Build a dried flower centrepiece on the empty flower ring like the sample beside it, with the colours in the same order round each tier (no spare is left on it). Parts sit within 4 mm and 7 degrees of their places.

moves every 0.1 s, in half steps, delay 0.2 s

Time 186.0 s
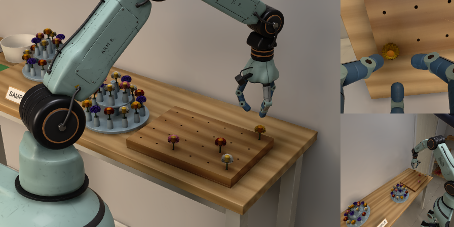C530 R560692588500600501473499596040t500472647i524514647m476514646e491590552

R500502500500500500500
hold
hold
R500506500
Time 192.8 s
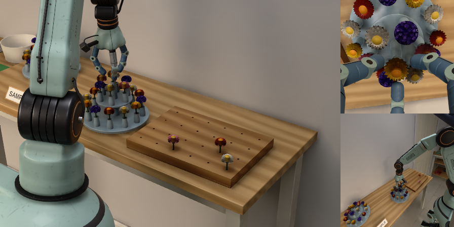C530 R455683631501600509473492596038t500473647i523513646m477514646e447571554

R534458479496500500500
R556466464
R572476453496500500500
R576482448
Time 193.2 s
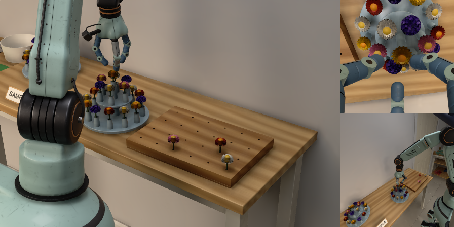C530 R458674629500600506473494596038t500473647i523513646m477514646e447569549

R578484447496500500500
R581484448
R575486451495500498500
R572486453
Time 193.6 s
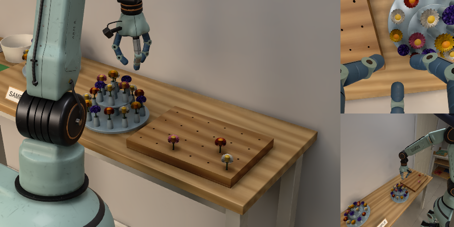C530 R475669618500600504473496596038t500473647i523513646m477514646e448567542

R561488461495500498500
R543492471
R525496484
R510498494497500499500
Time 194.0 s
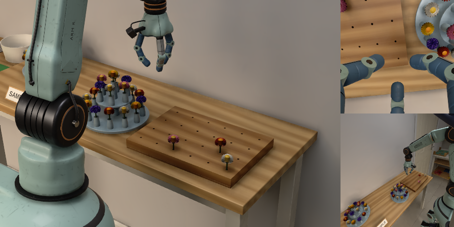C530 R490666608500600501473498596038t500473647i523513646m477514646e450567539

R502500499
hold
hold
hold
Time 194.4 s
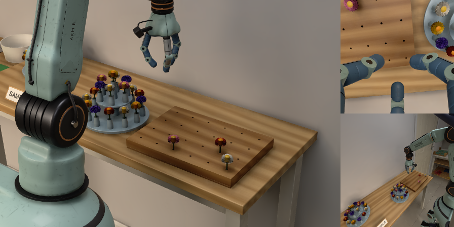C530 R494666606500600500473500596038t500473647i523513646m477514646e451567540

hold
hold
hold
hold
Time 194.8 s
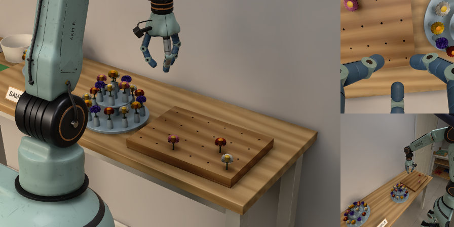C530 R494666606500600500473500596038t500473647i523513646m477514646e451567540

hold
hold
hold
hold
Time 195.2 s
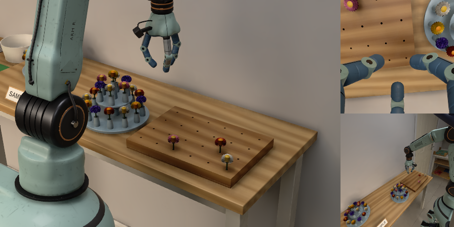C530 R494666606500600500473500596038t500473647i523513646m477514646e451567540

done
